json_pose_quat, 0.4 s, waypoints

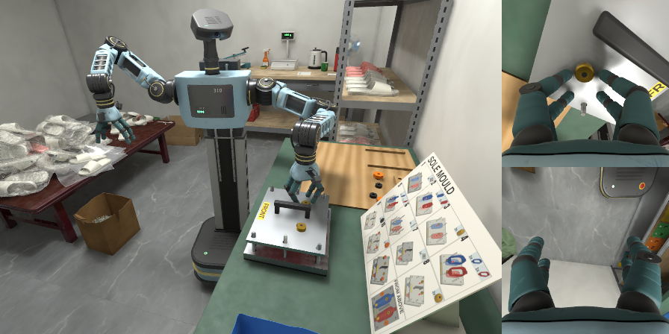R 302 -360 197, 0 0 -100, 0 100 0, 112, tips 19 -66 131, 19 66 131, -19 66 131, -19 -66 131. L 515 384 98, 0 1 -100, 35 -94 -1, 36, tips 19 26 131, 19 -26 131, -19 -25 131, -19 25 131. Base. Camera 1237 321 603, -87 -12 -48, -12 99 -3
{"right": {"position": [0.302, -0.360, 0.197], "rotation": [0.001, -0.001, -1.000, 0.000], "gripper": 0.112, "thumb": [0.019, -0.066, 0.131], "index": [0.019, 0.066, 0.131], "middle": [-0.019, 0.066, 0.131], "ring": [-0.019, -0.066, 0.131]}, "left": {"position": [0.515, 0.384, 0.098], "rotation": [0.007, -0.984, -0.179, -0.003], "gripper": 0.036, "thumb": [0.019, 0.026, 0.131], "index": [0.019, -0.026, 0.131], "middle": [-0.019, -0.025, 0.131], "ring": [-0.019, 0.025, 0.131]}, "base": [0.000, 0.000, 0.000]}

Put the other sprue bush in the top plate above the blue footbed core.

{"left": {"position": [0.515, 0.385, 0.112], "rotation": [0.006, -0.984, -0.179, 0.007], "gripper": 0.025, "thumb": [0.019, 0.021, 0.131], "index": [0.019, -0.021, 0.131], "middle": [-0.019, -0.021, 0.131], "ring": [-0.019, 0.020, 0.131]}}
